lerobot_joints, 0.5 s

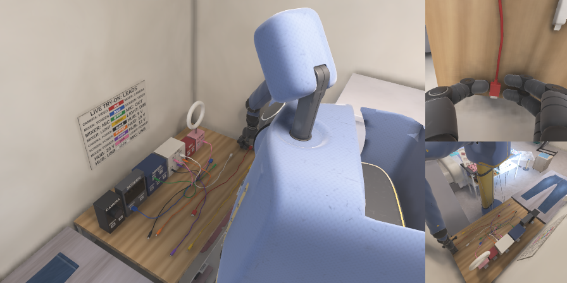R joints 42 91 -106 73 -28 9 91, 243 -1025 2, -2 -11 -99, 99 -17 -1, 26, tips 0 -25 157, 15 23 158, -15 24 158. Torso joints 915. Base. Camera 96 514 1234, 19 -76 -61, -96 -28 4
{"j1.pos": 42.1, "j2.pos": 91.1, "j3.pos": -105.8, "j4.pos": 73.1, "j5.pos": -27.7, "j6.pos": 9.1, "j7.pos": 91.2, "grip.pos": 17, "thumb_x.pos": 0.0, "thumb_y.pos": -24.9, "thumb_z.pos": 156.8, "index_x.pos": 15.2, "index_y.pos": 23.4, "index_z.pos": 157.7, "middle_x.pos": -15.2, "middle_y.pos": 23.9, "middle_z.pos": 158.4, "t1.pos": 914.6, "forward.pos": 0.0, "left.pos": 0.0, "turn_left.pos": 0.0}

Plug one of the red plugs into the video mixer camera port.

{"j1.pos": 41.7, "j2.pos": 90.5, "j3.pos": -106.0, "j4.pos": 72.4, "j5.pos": -27.3, "j6.pos": 9.3, "j7.pos": 91.4, "grip.pos": 21, "thumb_x.pos": 0.0, "thumb_y.pos": -27.1, "thumb_z.pos": 158.8, "index_x.pos": 15.2, "index_y.pos": 28.0, "index_z.pos": 162.0, "middle_x.pos": -15.2, "middle_y.pos": 25.4, "middle_z.pos": 160.0, "t1.pos": 914.4, "forward.pos": 0.2, "left.pos": -0.1, "turn_left.pos": 0.0}
